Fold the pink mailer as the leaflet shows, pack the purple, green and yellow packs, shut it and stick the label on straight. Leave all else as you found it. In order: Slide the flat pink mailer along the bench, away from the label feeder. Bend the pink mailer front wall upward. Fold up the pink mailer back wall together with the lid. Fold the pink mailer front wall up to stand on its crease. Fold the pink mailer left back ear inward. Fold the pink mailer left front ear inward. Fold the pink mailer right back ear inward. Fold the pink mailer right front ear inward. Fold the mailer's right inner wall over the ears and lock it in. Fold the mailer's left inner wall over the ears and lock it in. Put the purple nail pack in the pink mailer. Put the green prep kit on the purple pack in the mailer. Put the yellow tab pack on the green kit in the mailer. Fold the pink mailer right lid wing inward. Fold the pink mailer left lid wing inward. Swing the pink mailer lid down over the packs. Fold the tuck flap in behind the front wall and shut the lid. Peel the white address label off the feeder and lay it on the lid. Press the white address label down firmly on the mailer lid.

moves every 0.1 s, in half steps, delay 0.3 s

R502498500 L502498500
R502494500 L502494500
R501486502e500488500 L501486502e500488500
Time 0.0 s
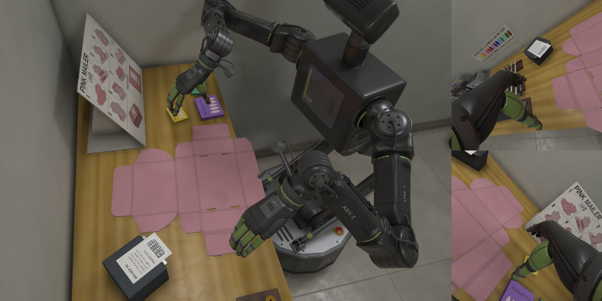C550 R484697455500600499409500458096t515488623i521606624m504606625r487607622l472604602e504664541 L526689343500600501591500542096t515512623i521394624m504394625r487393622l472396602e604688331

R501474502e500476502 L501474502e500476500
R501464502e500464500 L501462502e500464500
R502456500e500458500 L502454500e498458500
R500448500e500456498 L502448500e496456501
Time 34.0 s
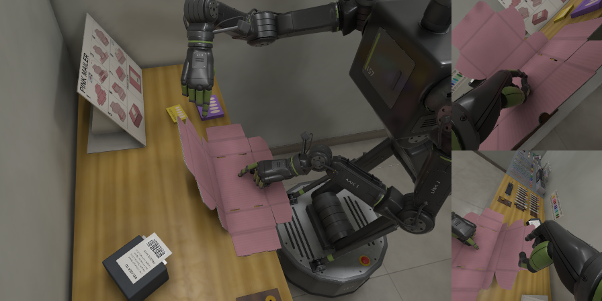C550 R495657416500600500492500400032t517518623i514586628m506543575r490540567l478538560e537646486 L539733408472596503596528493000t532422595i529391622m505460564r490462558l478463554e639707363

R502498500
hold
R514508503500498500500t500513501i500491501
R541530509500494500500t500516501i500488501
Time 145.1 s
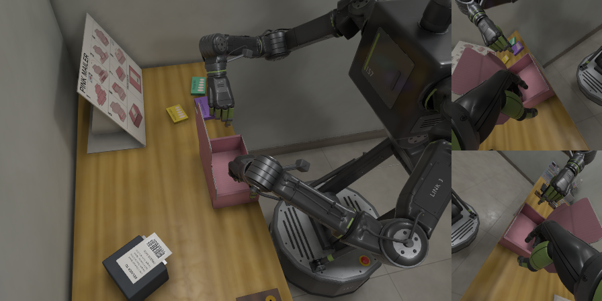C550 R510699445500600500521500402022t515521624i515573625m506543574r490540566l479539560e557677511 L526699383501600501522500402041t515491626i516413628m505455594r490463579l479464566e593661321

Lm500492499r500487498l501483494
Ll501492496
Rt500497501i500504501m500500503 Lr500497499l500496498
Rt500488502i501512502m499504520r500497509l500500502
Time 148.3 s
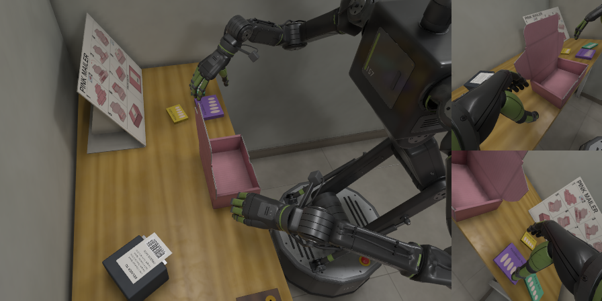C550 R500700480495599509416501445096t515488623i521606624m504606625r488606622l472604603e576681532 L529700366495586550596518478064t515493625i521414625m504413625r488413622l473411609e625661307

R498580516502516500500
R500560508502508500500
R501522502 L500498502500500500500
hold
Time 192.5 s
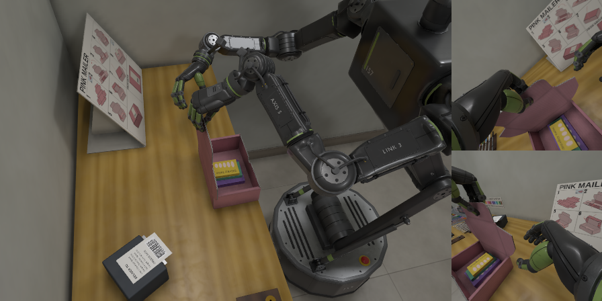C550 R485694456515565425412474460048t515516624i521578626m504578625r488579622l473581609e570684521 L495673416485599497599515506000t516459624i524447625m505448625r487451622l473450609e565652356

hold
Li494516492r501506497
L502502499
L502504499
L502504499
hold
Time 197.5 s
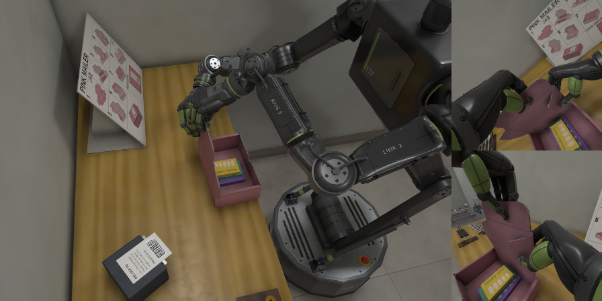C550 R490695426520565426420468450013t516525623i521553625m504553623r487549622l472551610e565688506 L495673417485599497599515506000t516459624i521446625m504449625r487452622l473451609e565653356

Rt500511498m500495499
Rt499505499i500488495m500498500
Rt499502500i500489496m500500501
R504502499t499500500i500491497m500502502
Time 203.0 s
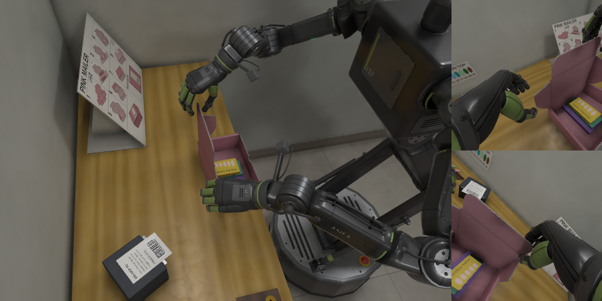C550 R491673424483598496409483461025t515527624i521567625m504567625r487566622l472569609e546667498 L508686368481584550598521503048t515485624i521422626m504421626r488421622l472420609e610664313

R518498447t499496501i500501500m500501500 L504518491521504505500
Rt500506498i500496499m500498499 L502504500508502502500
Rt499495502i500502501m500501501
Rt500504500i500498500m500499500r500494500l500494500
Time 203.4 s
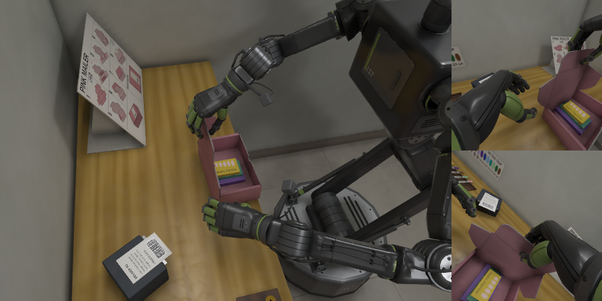C550 R496673403483598496409483461017t516532623i521563625m504565625r488565622l472567609e545665480 L509693363481566572597525503048t515485624i521422626m504421626r488421622l472420609e616671315

Rt500499502i500498501m500497501r500495500l500495500
Rt500503500i500496500m500495500r500494500l501495500
Rt500503500i500496500m500495500r500494500l501495500
Rt500504500i500495500m500495500r500494500l500495500
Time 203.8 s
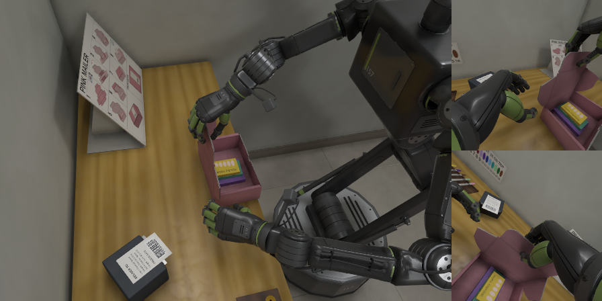C550 R497673401483598496410483461017t515531624i521562625m504565625r487564622l472566609e545665479 L509694363481564575597526503048t515485624i521422626m504421626r488421622l472420609e616672316

Rt500504500i500495500m500495500r500494500l500495500
Rt500504500i500495500m500495500r500495500l500495500
Rt500504500i500494500m500495500l500495500
Rt500499500i500499500m500495500
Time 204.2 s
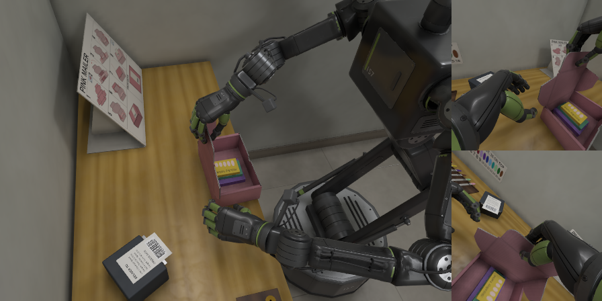C550 R497673401483598496410483461008t515535624i521557625m504559625r487556622l473559609e545665479 L509694362481564575597526503048t515485624i521422626m504421626r488421622l472420609e616672316

Rt501511496i499493497m500498499r500497499l500497500
Rt502522491i499487494m501496497
R501498502t504532485i499486492m501495496
hold
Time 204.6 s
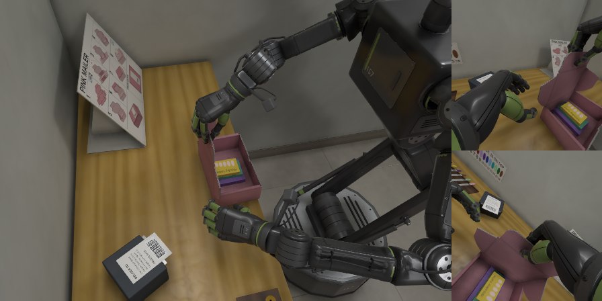C550 R497673401483598496410483461001t515538625i521554627m504553626r487551622l472553609e545665479 L509694363481564575597526503048t515485624i521422626m504421626r488421622l472420609e616672316

Rt503531485i499484492m500494497r501496498l500497500
Rt503528487i499481492m500492497
Ri500480492
hold
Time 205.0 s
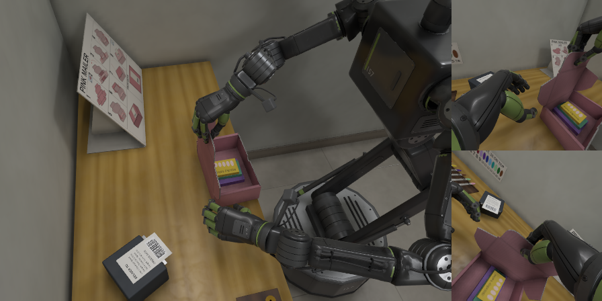C550 R497673401483598496409483461000t516541624i521553626m505552624r487550622l472552609e545665479 L509694363481564575597525503048t515485624i521422626m504421626r488421622l472420609e616672316

hold
hold
Rt501528486i499480491r500498499
hold
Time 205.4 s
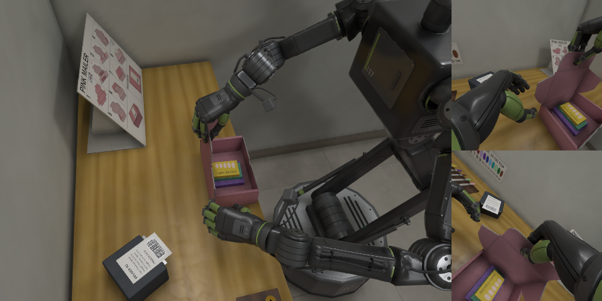C550 R497673401483598496410483461000t517541624i520554626m504551624r488548621l472549609e545665479 L509694363481564575597526503048t515485624i521422626m504421626r488421622l472420609e616672316

R501502502
R501504502
R501504502
hold
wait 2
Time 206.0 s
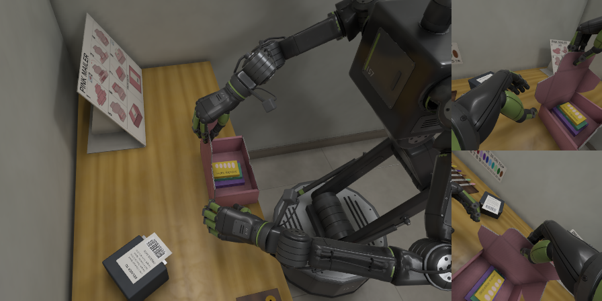C550 R497674401483598496410482461000t516541624i519553626m504551624r487548621l472549609e545666479 L509694363481564575597526503048t515485624i521422626m504421626r488421622l472420609e616672316

hold
Rt500528486i500480490m500493496
L501496504
hold
R503504503
hold
L496498501t500505500i500495500m500495500r500495500l500494500
Rt499527487i498481491r501499500 L462496504499508504500t500506500i500494500m500494500r500494500l501496500
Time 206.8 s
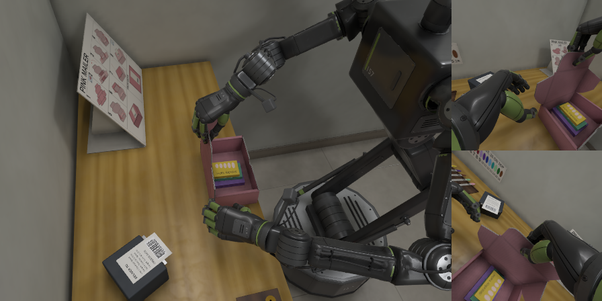C550 R497674401482598496410482461000t516541624i521554626m504551624r487548621l472549609e545666479 L509693363481564575597525503048t515485624i521422626m504421626r488421622l472420609e616672316

L426494510498516508500
Rt498526488i498481492m501494497 L411492514498520508500l500498500
Ri495483492 L418494518498518508500
L450494538499510506500
Rt498524489i501480491r500497499 L487496555
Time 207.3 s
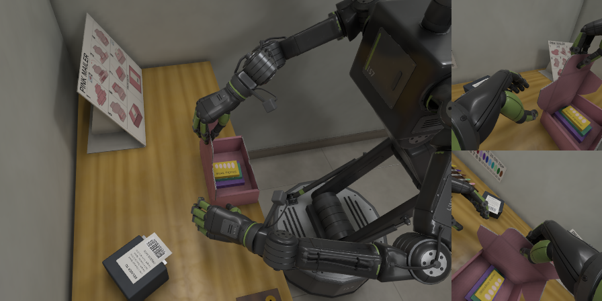C550 R497674401482598496410482461000t518541624i524553626m504551624r488548621l472549609e545666479 L500693363484564575596528497058t515490624i521417626m504416626r488416622l473415609e606674321

L525498543
L548500521
L556498515e550508469
Ri497482492 L555498519500500500500
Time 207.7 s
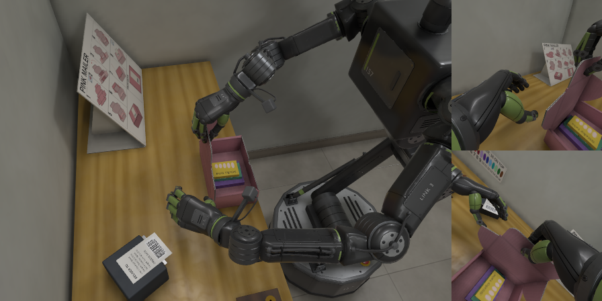C550 R497674401483598496410482461000t515541624i518554626m504552625r488549622l472549609e545666479 L489692371488563576594532488060t515491624i521416626m504416626r488415622l472413609e592673331

L548500532t501503500
Rt497526488i496485493r501495498l502498499 L537500543
R499504504500502500500i494487494 L518498554t503505501
R501504504 L503500556
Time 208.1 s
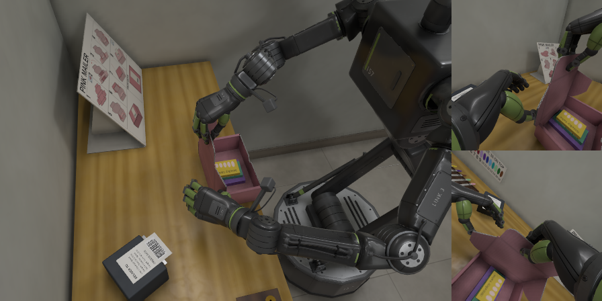C550 R497674401483598496410482461000t516540624i523552626m504551625r487549622l472549610e545666479 L500692375487564576594532489057t514488624i521416626m504416626r488415622l472413609e603675325

R513506505499502506500t500527487i498486493r501493497l504496498 L499504539
R531508509497502512500 L503508515t504502500
R551514512497502520500 L513514507t503500500
R563520512496502526500 L521520507
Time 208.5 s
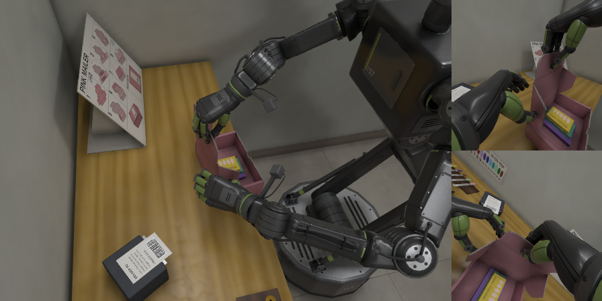C550 R498674401483598496410482461000t515539624i522551625m504551625r487551623l471551610e545666479 L505692385488564576594532488061t513492625i521416626m504416626r488415622l472413609e605677324

R569528512496502528500t503526488i502485493r502492496e523540532 L523524507t501498500
R572538510496500528500 L523528505t501497500
R570548508496500528500 L519530504
R566556507496500528500t506528488i503485494m501494497r502494497l501500500 L516534504
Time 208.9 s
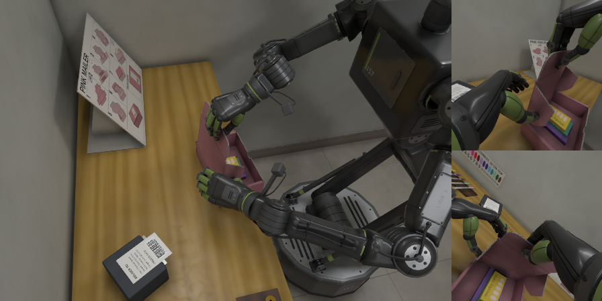C550 R506675403468595493413468461000t512540624i517552625m504552625r486551623l471551610e548672484 L507696387488564576594532488063t516494625i521416626m504416626r488415622l472413609e607678324

R560562506496502528500 L512536503t501498500
R554566506495502530500 L510532502
R550566507495500530500i500483493 L505518503
R547566509495500530500i499482492r501497498e539530525
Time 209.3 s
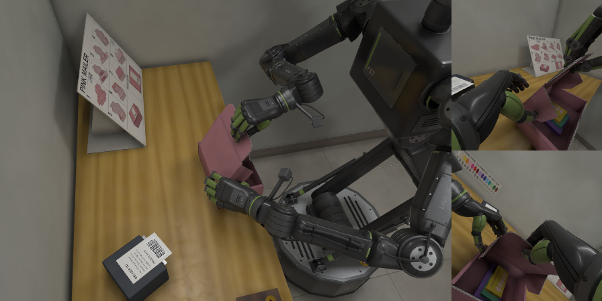C550 R521681405448585489423448462000t513540624i518552625m504551625r486549622l474548609e555680490 L512702388488564576594532488060t515491625i521416626m504416626r488415622l472413609e612681325

R543568510495500530500e536526521 Lt503499500
R537570507495500530500e536526514
R528566504496500526500t501528487r500499500 L501498502t504497500
R518556502497498522500 L500494500t504500500i500497500m500497500r500497500l500498500
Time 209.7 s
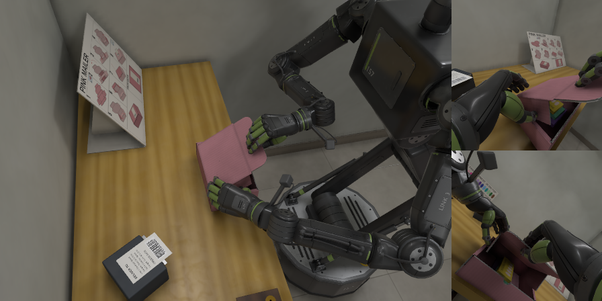C550 R531694407430570486437431465000t516540624i521553626m505551625r487548621l473549609e564689496 L513707388488564576594532488061t514492624i521416626m504416626r488415622l472413609e613683326

R516554502498498518500 L494482480495506503500t505500500
R514550503498500516500 L484470461490512506500t505500500l500498500
R510532502498500510500 L476474472486518509500t500501500
L470480497481524512500t498501500
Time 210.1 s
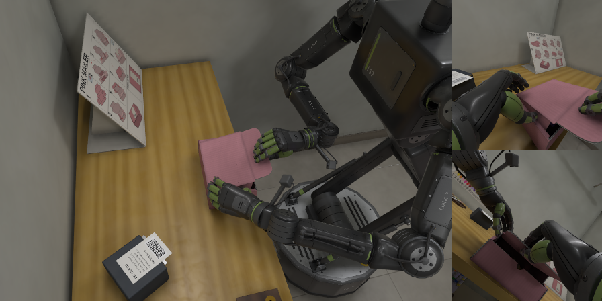C550 R536707407417554484453418467000t515540624i520554626m505551625r487547621l473549609e570694498 L513707387488564576594532488062t513493624i521415626m504415626r488415622l472412609e614683326

L468484513478526513500
R501500502t500521491i500485494m500495498 L468484515478526513500
R502494509497498493500t500507497i500495498m500498499 L470484514478526513500t499500500
R501486515492498490500t500499500i500501500m500501500r500501500l500501500 L471486512478526513500
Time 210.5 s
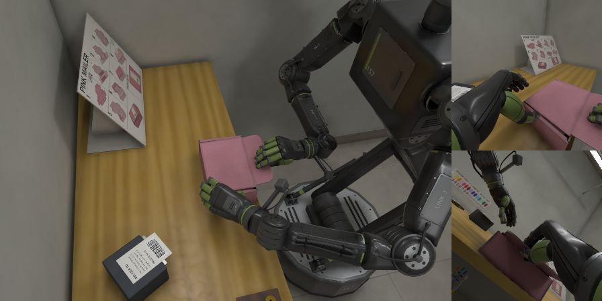C550 R538713408413546483461414468000t516540624i520554626m505552625r487548621l473549609e574696497 L508702382493571571589536472065t517493624i521413626m504413626r488413622l472410609e606680327

R500482516489500487500t500497500i500503500m500504500r500504500l500504500 L471488512478524513500
R498482516487500487500t500496500i500506500m500506500r500505500l499505500e492492517 L470488514478524513500
R498482516487500487500t499486499i500518500m500513500r499524501l500517501 L472488514478526513500
R498482516489500487500t499485499i501515499m500515500r500521499l500517500 L474490515478526513500
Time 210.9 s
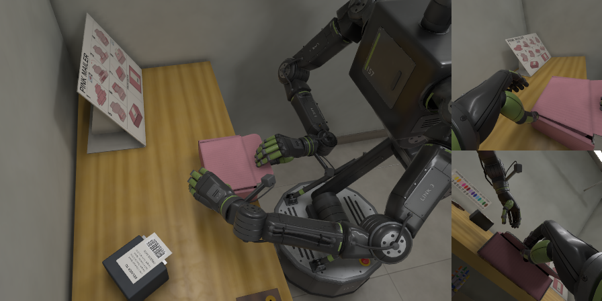C550 R538712409415549481458414471000t516538625i520554626m504552625r487548621l473549609e573695499 L501700384499581559577539449065t515493624i521413626m504413626r488413622l472410609e593675332

R500482516488500489500t500491499i501508499m500510500r501517498l500513500 L479500520478526515500
R501482515488500489500t500498500m500506500r501504499l500507499 L485512527478528515500
R498482510495502487500t500489500i501510500m499516500r500511501l500516500 L489516530476528515500
R497482503502502484500t500488500i500512500m500514500r500511501l501513500 L488516532476528515500
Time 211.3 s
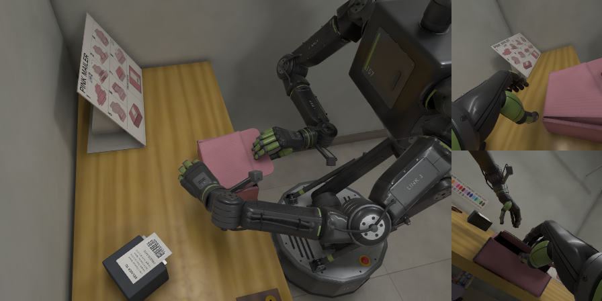C550 R538708412420555476449417479025t515526624i520569626m504565625r487567622l473564610e572694503 L494699386500589545561536429065t515493624i521413626m504413626r488413622l472410609e581668338

R496482499504500484500t500489500m500510500 L488518534478526513500
R498482500504500484500i500504500m500502500l500505500 L489524539478526513500
R498482500504500484500 L495544548481522510500
R498482500504500484500e483490494 L501560556488514507500
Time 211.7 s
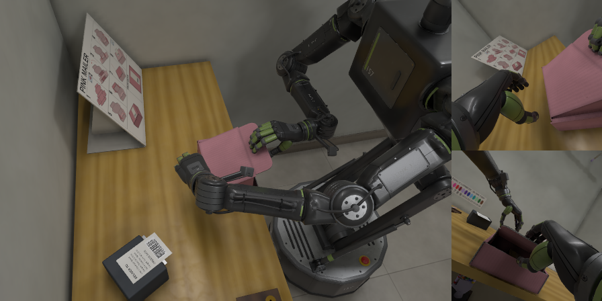C550 R537705414426562474440422483048t515516624i521578625m504581625r487579622l473580610e572693505 L491702392497596529540528413065t515493624i521413626m504413626r488413622l472410609e573663347

R498482500506500483500 L516558547495506505500
R496480499506500483500t500495500i500505500m500505500r500505500l500504499 L528542529
R495478497504500484500t500483500i500517500m500517500r500517500l500511497 L522522513e513518487
R493476496504500484500 L509504504500500500500e501500494
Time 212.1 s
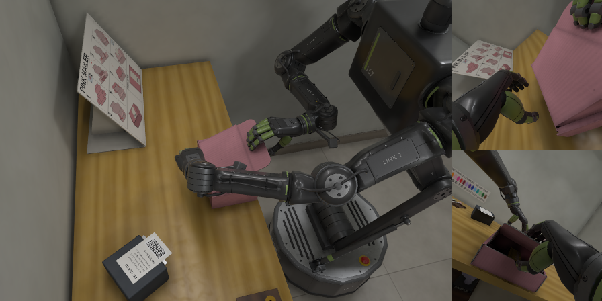C550 R537702413434571476431430481056t515511624i521582625m504583625r488583621l473585610e570692504 L489712402493598517523518404065t515493624i521413626m504413626r488413622l472410609e568662358

R490476498504500482500t500489500l500508497 Le498496501
R490476500504500482500m500503500l500505498
R492476500504500482500
R492476498504500482500
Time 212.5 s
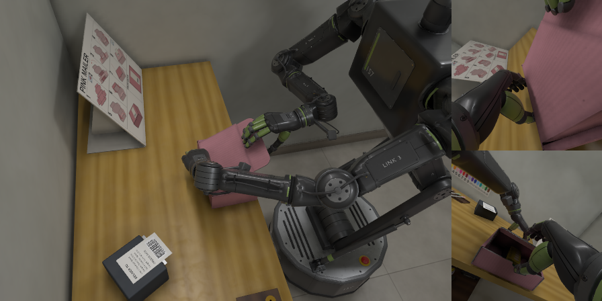C550 R535698413444580479423440479084t515498624i521596626m504596625r488597622l472595607e567690502 L493718406492598516522518404065t515493624i521413626m504413626r488413622l472410609e571666357

R490474498504500482500
R491470496504500482500
R491444488498504481500e471478456 Li501499500
R488420481493508478500e465470437
